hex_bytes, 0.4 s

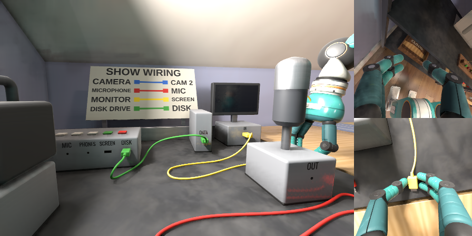R 302 137 366, -22 97 2, -3 -2 100, 20, tips 0 -19 146, 12 16 147, -12 20 147. L -273 389 -39, -7 72 70, 73 -44 52, 40, tips 0 29 145, 12 -28 146, -12 -28 146. Base. Camera 936, 0 12 99, 100 0 0

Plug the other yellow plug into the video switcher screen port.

828807743800800800E018007E680180081A7FD8007DE7FA800800800800800800AF3800800800800800800800800800800800800
